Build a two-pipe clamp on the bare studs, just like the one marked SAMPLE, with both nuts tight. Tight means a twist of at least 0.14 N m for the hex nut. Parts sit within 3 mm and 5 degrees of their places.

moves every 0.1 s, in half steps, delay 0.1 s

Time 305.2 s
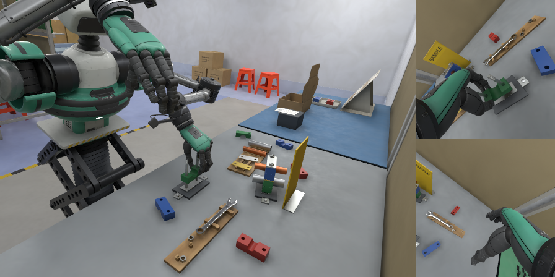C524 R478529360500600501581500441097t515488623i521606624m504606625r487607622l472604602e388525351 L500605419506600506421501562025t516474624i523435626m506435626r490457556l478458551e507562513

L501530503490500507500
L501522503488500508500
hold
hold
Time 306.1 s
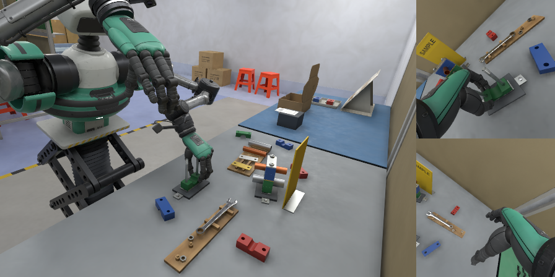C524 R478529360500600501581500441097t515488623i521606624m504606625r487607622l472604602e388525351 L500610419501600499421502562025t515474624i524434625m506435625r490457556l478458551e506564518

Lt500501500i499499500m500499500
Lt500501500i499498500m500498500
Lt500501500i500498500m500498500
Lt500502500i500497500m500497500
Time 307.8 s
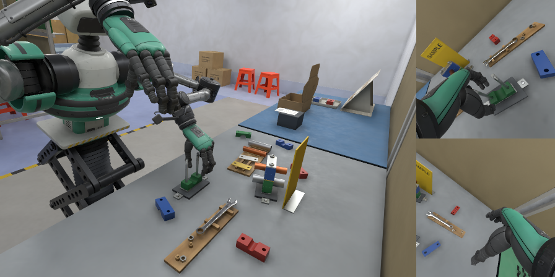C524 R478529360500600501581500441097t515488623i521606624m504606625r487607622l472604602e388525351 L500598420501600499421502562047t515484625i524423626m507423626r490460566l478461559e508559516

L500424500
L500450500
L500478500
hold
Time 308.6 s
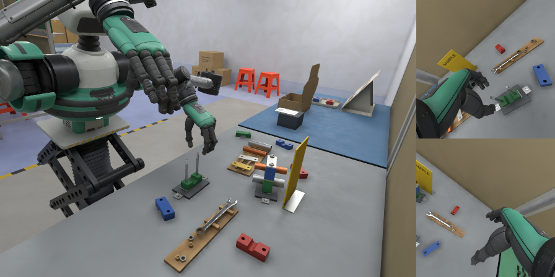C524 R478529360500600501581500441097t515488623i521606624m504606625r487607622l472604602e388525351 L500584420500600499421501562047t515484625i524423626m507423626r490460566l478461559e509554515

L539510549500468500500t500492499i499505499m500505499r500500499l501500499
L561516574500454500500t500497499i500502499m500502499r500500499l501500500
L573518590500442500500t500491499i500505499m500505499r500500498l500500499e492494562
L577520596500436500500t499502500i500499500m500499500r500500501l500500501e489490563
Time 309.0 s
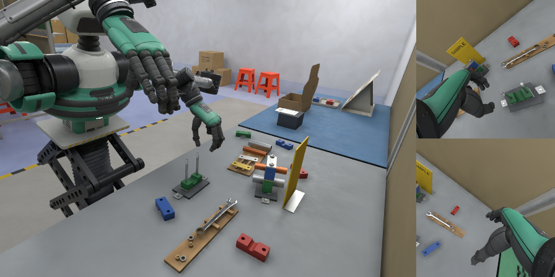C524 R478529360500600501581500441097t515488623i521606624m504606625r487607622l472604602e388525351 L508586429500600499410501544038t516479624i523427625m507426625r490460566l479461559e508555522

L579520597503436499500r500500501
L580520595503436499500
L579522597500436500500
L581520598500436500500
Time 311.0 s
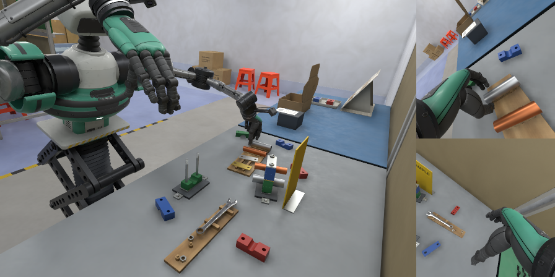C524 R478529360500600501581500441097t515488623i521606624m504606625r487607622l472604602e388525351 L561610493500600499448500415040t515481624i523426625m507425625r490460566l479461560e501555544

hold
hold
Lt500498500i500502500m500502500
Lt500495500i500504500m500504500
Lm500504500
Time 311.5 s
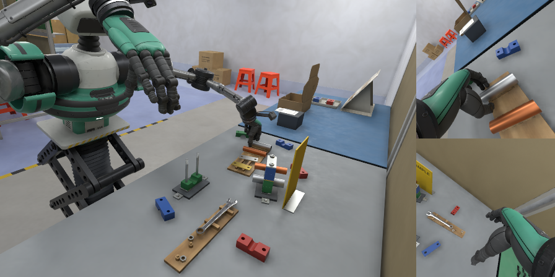C524 R478529360500600501581500441097t515488623i521606624m504606625r487607622l472604602e388525351 L561612493500600499448499415036t515479624i523428625m507427625r490460566l479461560e501556544

Li500504500m500504500
Lt500497500i500504500m500504500
Lm500504500
Lt500497500i500503500m500504500
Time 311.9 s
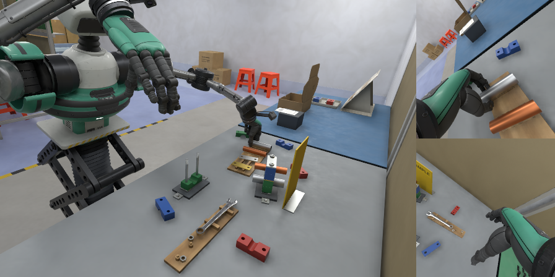C524 R478529360500600501581500441097t515488623i521606624m504606625r487607622l472604602e388525351 L561612493500600499448499415027t515475624i523432625m507433625r490460566l479461560e501556544

Lt500497500i500504500m500504500
Lt500502500m500505500
Lt500496499i500501500m500502499
Lt501484496i499506498m499506497r500500497l500500498
L498500499t503473491i498510496m499511495
L498494499t503472490i498512496m499513495r500500497l501500497e501490503
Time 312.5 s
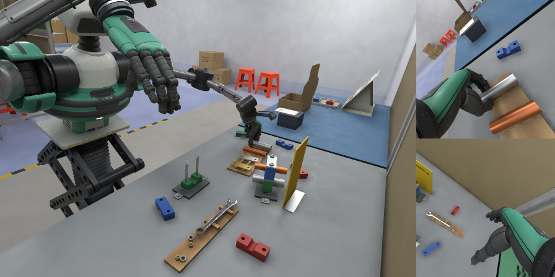C524 R478529360500600501581500441097t515488623i521606624m504606625r487607622l472604602e388525351 L561612493500600499448499415023t515473624i523435625m506435625r490460565l479461559e501556544

L498464499t503473490i499513496m499514494r500500497
L496430494500504500500i499514496r500500497l501499498
L484416477500520500500r500500497l500500498
L472416461500538500500r500500497l500500498
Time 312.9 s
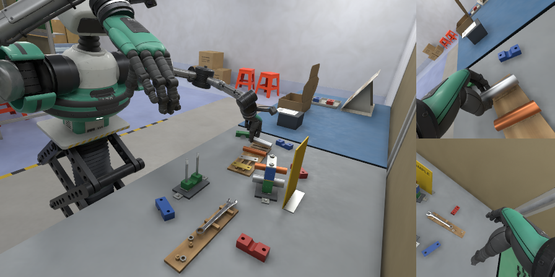C524 R478529360500600501581501441097t515488623i521606624m504606625r487607622l472604602e388525351 L560603492500600499445499416022t515472624i524435625m505435625r490460561l479460556e501552545

L459436444500564500500
L453458430498586499500r500499497l500499498
L445474422498594499500
L441480416499596502500
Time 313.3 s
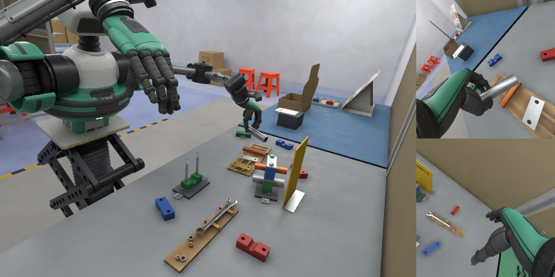C524 R478529360500600501581501441097t515488623i521606624m504606625r487607622l472604602e388525351 L552591481500600499415500447022t515472624i524435625m505435625r490460558l479460554e500549548

L440482414499596502500t502473491m500513495r499499499l500499498e492488512
L440482414497596501500e494486508
L438482413497596501500e499490502
L438482413499598502500t502473490r500498499
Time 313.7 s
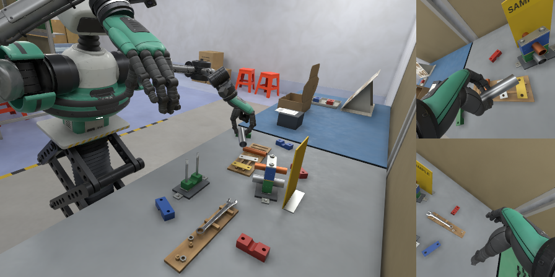C524 R478529360500600501581500441097t515488623i521606624m504606625r487607622l472604602e388525351 L538586460500600500403500525022t515472624i524435625m506435625r490458557l478458551e498546551

L440482414499598502500
L441482412497596501500
L441482412497596501500
L440482414497596501500
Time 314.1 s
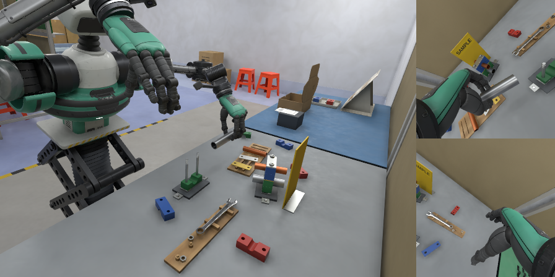C524 R478529360500600501581500441097t515488623i521606624m504606625r487607622l472604602e388525351 L524583442501600501445499583022t515472624i524435625m506435625r490457556l478458551e502549544

L441482412498596504500e531514422
L441482412499598502500e530512408
L445490418499598502500
L450500427499592502500
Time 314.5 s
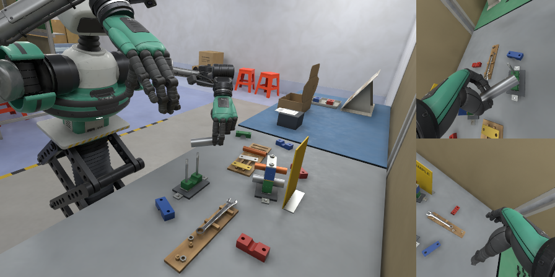C524 R478529360500600501581500441097t515488623i521606624m504606625r487607622l472604602e388525351 L512579423501600501515499599022t515472624i524435625m506435625r490457556l478458551e509552524

L458520442497572501500
L467542457497548501500
L480566476500524500500
L490580489
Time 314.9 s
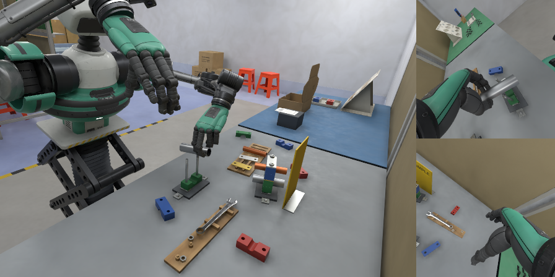C524 R478529359500600501581500441097t515488623i521606624m504606625r487607622l472604602e388525351 L504586411501600500559499581022t515472624i524435625m506435625r490457556l478458551e509557509

L497576497
L500560500e494520508
L499534502e497508507
Le498502504
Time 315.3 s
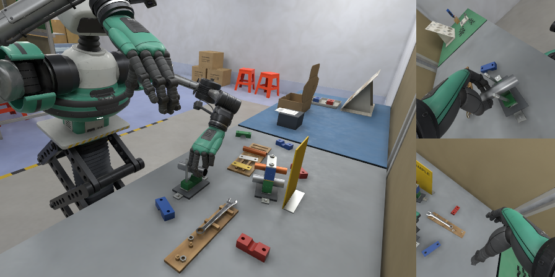C524 R478529360500600501581501441097t515488623i521606624m504606625r487607622l472604602e388525351 L503601410501600500559499580022t515472624i524435625m506435625r490457556l478458551e507562510

hold
hold
L501512498505500509500
L502526495509498513500
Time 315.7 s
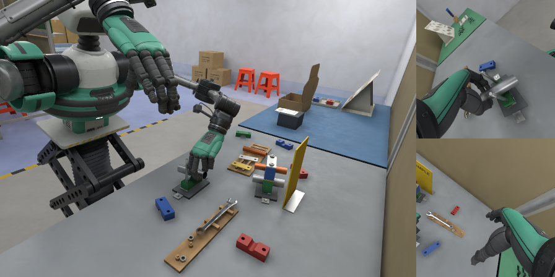C524 R478529360500600501581500441097t515488623i521606624m504606625r487607622l472604602e388525351 L503602410501600501559499581022t515472624i524435625m506435625r490457556l478458551e507562509

L502526496508500510500
L501518498504500506500
L500514500
L499512502
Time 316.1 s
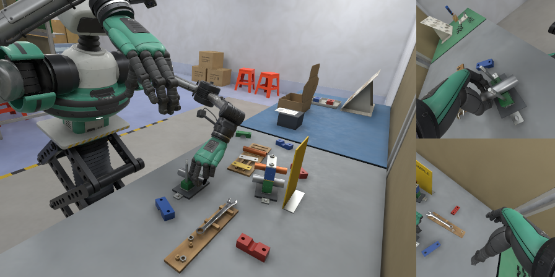C524 R478529359500600501581501441097t515488623i521606624m504606625r487607622l472604602e388525351 L503607410493600506559500581022t515472624i524435625m506435625r490457556l478458551e506564506

L499508502
L500502500
hold
hold
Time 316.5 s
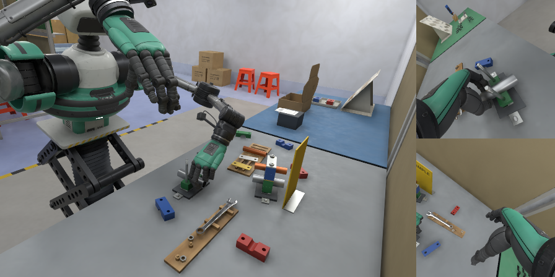C524 R478529360500600501581500441097t515488623i521606624m504606625r487607622l472604602e388525351 L503609410493600505559500581022t515472624i524435625m506435625r490457556l478458551e506565506

Lt501480493i498511496m500510496
Lt500493498i499504499m500504499
Lt500501500i500499500m500499500
Lt500501500i501498500
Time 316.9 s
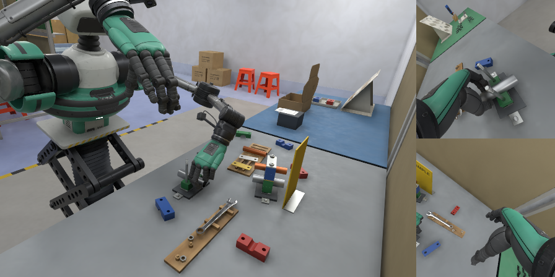C524 R478529360500600501581500441097t515488623i521606624m504606625r487607622l472604602e388525351 L503609410493600505559500581023t515473624i523435625m506435625r490457556l478458551e506565506

Lt500501500i500498500m500498500
Lt500501500i500498500m500498500
Lt500506500i500495500m500494500r500501501l500501501
Lt500510500i500490500m500490500r500501502
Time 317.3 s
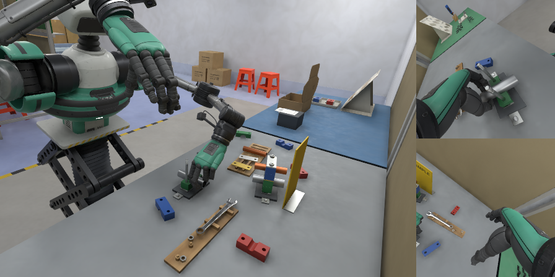C524 R478529360500600501581500441097t515488623i521606624m504606625r487607622l472604602e388525351 L503609410493600505559500581028t515475624i523432625m506432625r490457556l478458551e506565506

Li500492500r500502506l501502505
Lt500504500r500501504l501501504
Lr500501507
Lr500501505l500500502
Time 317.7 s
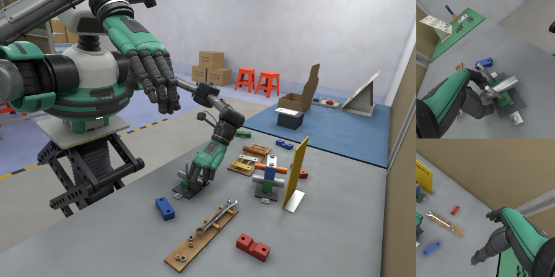C524 R478529360500600501581500441097t515488623i521606624m504606625r487607622l472604602e388525351 L503609410493600505559500581046t514484624i524423625m506423625r490459562l479460555e506565506

Lr500501503
Lr500500501l500500502
L500494500r500500501
L503466503l500500502
L508438512500494500500
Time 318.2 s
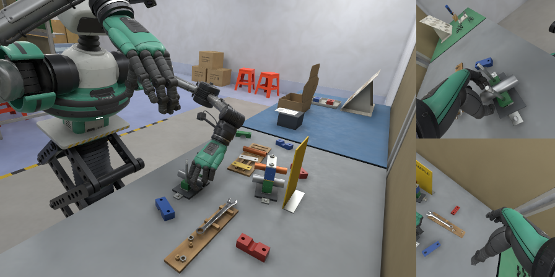C524 R478529360500600501581500441097t515488623i521606624m504606625r487607622l472604602e388525351 L503607410493600506559500581046t514484624i524423625m506423625r490460566l478460558e507564507

L524440535501466498500e512470556
L543460559501436498500l501500501e506470597
L558484581501418498500
L565496589501410498500
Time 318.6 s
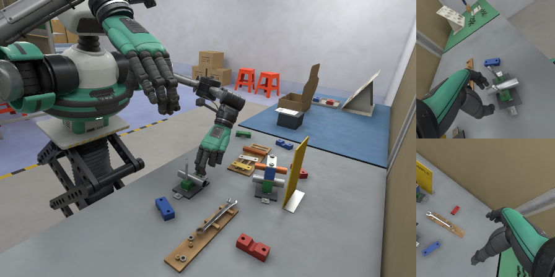C524 R478529359500600501581501441097t515488623i521606624m504606625r487607622l472604602e388525351 L510597419493600503529499596046t514484624i524423625m506423625r490460566l479461559e507558525

L566504591501408498500
L564504591501406498500
L562504592501406498500
L558502594501406498500
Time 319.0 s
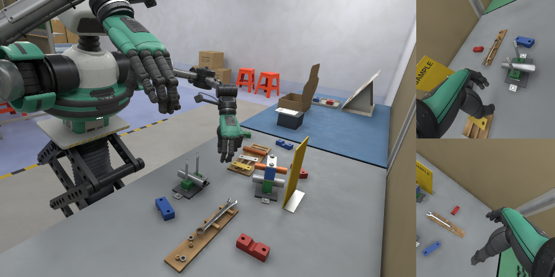C524 R478529360500600501581501441097t515488623i521606624m504606625r487607622l472604602e388525351 L523597437493600499469499595046t514484624i524423625m506423625r490460566l479461560e502553543

L555502597502406496500
L550504599502406496500
L543504603503406499500
L541504604504406500500
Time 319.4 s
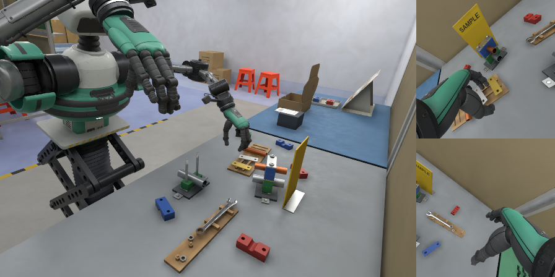C524 R478529360500600501581501441097t515488623i521606624m504606625r487607622l472604602e388525351 L536598460497600495411500545046t514484624i524423625m506423625r490460566l479461560e493546558

L535504606504406500500
L529504610504406502500
L523506614504406502500
L519506614505406502500
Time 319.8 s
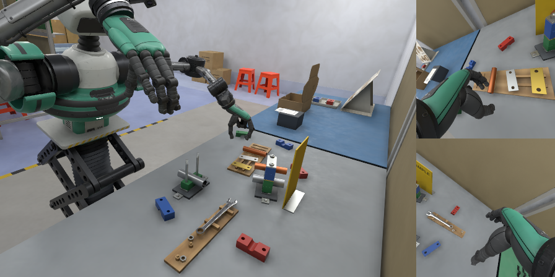C524 R478529360500600501581500441097t515488623i521606624m504606625r487607622l472604602e388525351 L543599484500600495403499476046t514484624i524423625m506423625r490460566l479461560e490543562

L516504615505406502500
L515504617505406502500
L514504614505406504500
L513506607505412504500
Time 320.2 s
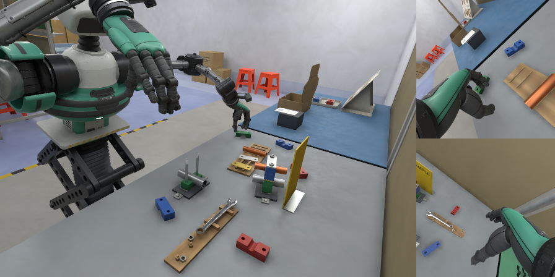C524 R478529360500600501581500441097t515488623i521606624m504606625r487607622l472604602e388525351 L547600509502600497441499419046t514484624i524423625m506423625r490460566l479461560e488542564

L508514580503434503500
L504520550503458503500
L502514525502480501500
hold
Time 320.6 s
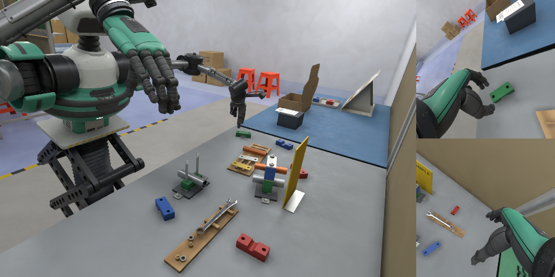C524 R478529360500600501581500441097t515488623i521606624m504606625r487607622l472604602e388525351 L549603525501600500481500402046t514484624i524423625m506422625r490460566l479461560e488542564

hold
hold
L499518497499500502500
L499534497
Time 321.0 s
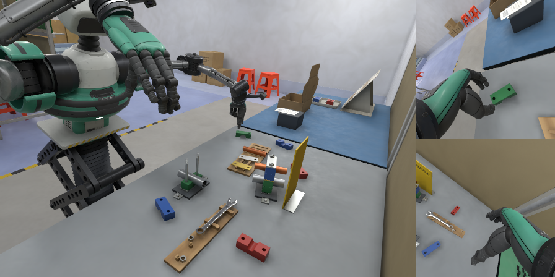C524 R478529360500600501581500441097t515488623i521606624m504606625r487607622l472604602e388525351 L549605525501600499481499402046t514484624i524423625m506423625r490460566l479461560e489543563

L498536499
L498530499
L498526499
L498524499
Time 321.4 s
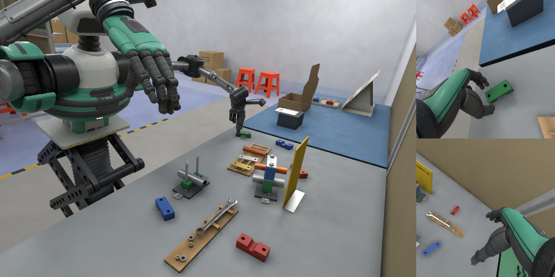C524 R478529360500600501581500441097t515488623i521606624m504606625r487607622l472604602e388525351 L549612525500600499481499402046t514484624i524423625m506423625r490460566l479461560e489545563

L500514500
L500504500
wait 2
Lt501495500i500504500m500505500
hold
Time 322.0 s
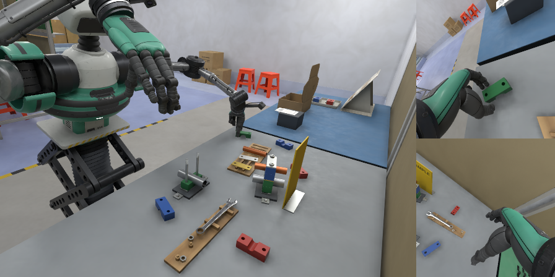C524 R478529360500600501581500441097t515488623i521606624m504606625r487607622l472604602e388525351 L549614525500600499481499402046t514483624i524423625m506423625r490460566l479461560e490545562

Li500504500m500505500
Lt500496500i500504500m500505500
Li500504500m500505500
Lt500497500i500504500m500505500
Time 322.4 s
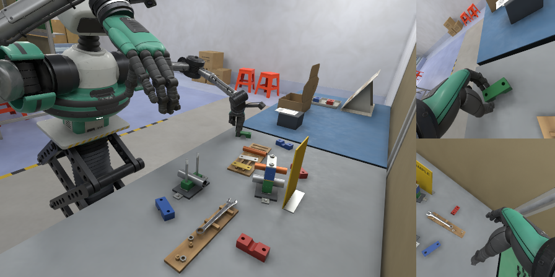C524 R478529360500600501581500441097t515488623i521606624m504606625r487607622l472604602e388525351 L549614524500600499481499402034t515478624i523429625m506430625r490460566l479461560e490545562

Lt500497500i500504500m500505500
Lt500496500i500504500m500505500
Lt500501500i500504500m501500500
Lt500499500i500499500m500501500
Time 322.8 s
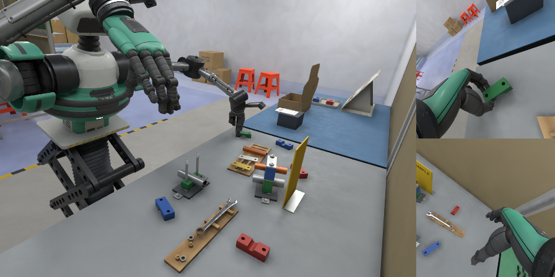C524 R478529360500600501581500441097t515488623i521606624m504606625r487607622l472604602e388525351 L549614524500600499481499402028t515476624i524433625m506434626r490460566l479461560e490545562

Lt500490498i500503499m500505498r500500499l500500499
Lt501480495i499507498m500509496r500500497l500500497
Lt502475492i499511497m500512495
Lr500500497l501500497
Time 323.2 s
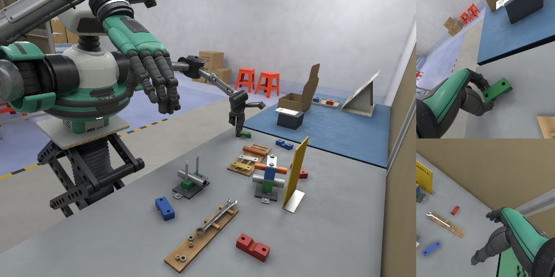C524 R478529360500600501581500441097t515488623i521606624m504606625r487607622l472604602e388525351 L549614525500600499481499402026t515475624i524434625m506435625r490460565l479461558e490545562

L498490495500502500500i498512497m499513495r500500497
L494472484500508500500t502477493r500500497l501499498
L488462459500522500500r500500497l500500498
L478462427500538500500
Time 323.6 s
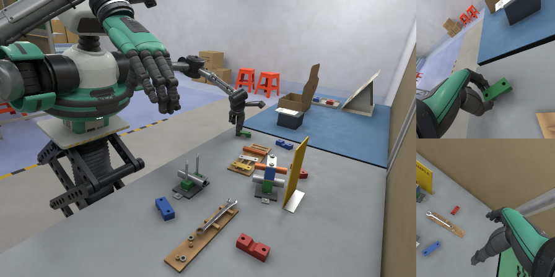C524 R478529360500600501581500441097t515488623i521606624m504606625r487607622l472604602e388525351 L548610522500600499477499403024t515474624i523434625m506435625r490460561l479460555e490545562

L469464403500550500500r500499497l500500498
L467466393500554500500
L465464392500556500500
L464464391499558502500r499499498l500499499
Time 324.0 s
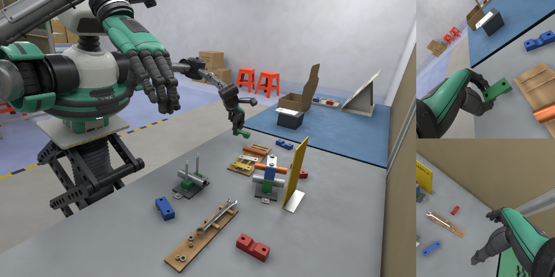C524 R478529360500600501581500441097t515488623i521606624m504606625r487607622l472604602e388525351 L543603504500600500447500415024t515474624i523434625m506435625r491459558l479460553e492547559

L463464393499558502500
L460466394500556500500e528514458
L457464395498556499500r500498499l500499499e528514453
L455464396497556501500e525516450
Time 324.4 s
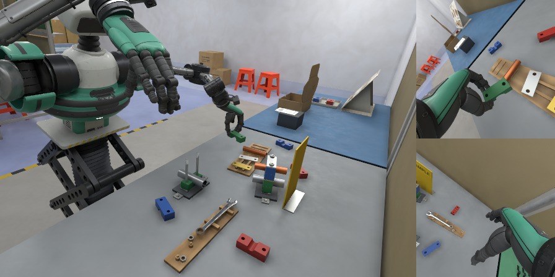C524 R478529360500600501581500441097t515488623i521606624m504606625r487607622l472604602e388525351 L533594477500600500413500450024t515474624i523434625m506435625r490459556l478459552e499553548

L449466398499556502500e525516445
L447464399500558500500e525512441
L443466402498558499500e523508440
L443464404498556499500e522504437
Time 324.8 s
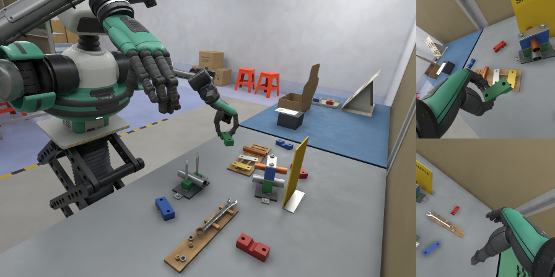C524 R478529360500600501581501441097t515488623i521606624m504606625r487607622l472604602e388525351 L522586455500600500400500492024t515474624i523434625m506435625r490457556l478458551e505555535

L440464405499556502500e519502434
L438464404499556502500e514500430
L437466406497558501500e512498431
L438472408497558501500e507498435
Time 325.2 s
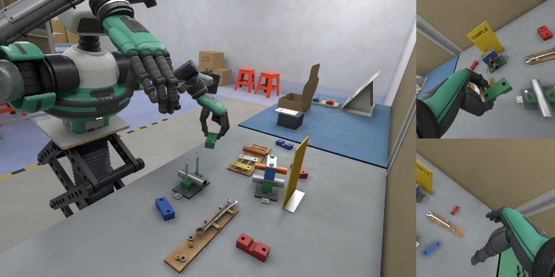C524 R478529360500600501581500441097t515488623i521606624m504606625r487607622l472604602e388525351 L511580436500600500404500529024t515474624i523434625m506435625r490457556l478458551e508556523

L452494426498546499500e503504451
L471522456498524499500e498510475
L486534483499508502500
L497520497
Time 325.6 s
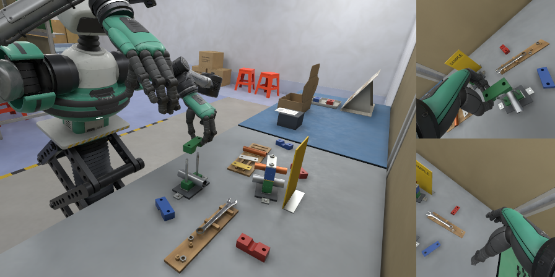C524 R478529359500600501581501441097t515488623i521606624m504606625r487607622l472604602e388525351 L500580420501600500419501559024t515474624i523434625m506435625r490457556l478458551e509557512

hold
hold
hold
L503508499496506500500
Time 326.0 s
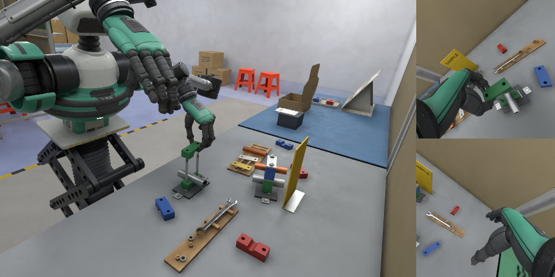C524 R478529360500600501581500441097t515488623i521606624m504606625r487607622l472604602e388525351 L500581420500600500419500559024t515474624i523434625m506435625r490457556l478458551e509557512

L504516500493512501500
L504514502
L501510503
L498510499
